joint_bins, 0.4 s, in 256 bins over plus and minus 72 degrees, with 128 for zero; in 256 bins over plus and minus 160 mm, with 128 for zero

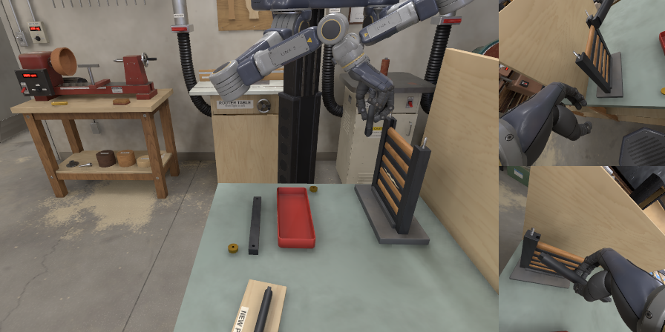R joints 68 69 -70 113 78 -78 -1, 445 -211 324, 0 0 -100, 77 64 0, 12, tips 15 33 124, 23 60 125, 6 59 125, -10 43 56, -22 42 51. L joints -14 106 -115 132 65 -92 149, 252 2 248, -1 0 -100, -100 0 1, 33, tips 15 -23 124, 23 -71 125, 6 -70 125, -10 -41 66, -22 -39 59. Torso joints 691. Base. Camera 944 -838 578, -78 42 -47, 48 87 -3

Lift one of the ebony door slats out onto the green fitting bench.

130 115 115 112 103 143 133 1 128 128 128 128 128 128 128 128 128 128 128 128 128 128 128 128 128 128 128 128 128 128 89 128 128 128 128 128 128 128 128 128 128 128 128 128 128 128 128 128 128 128
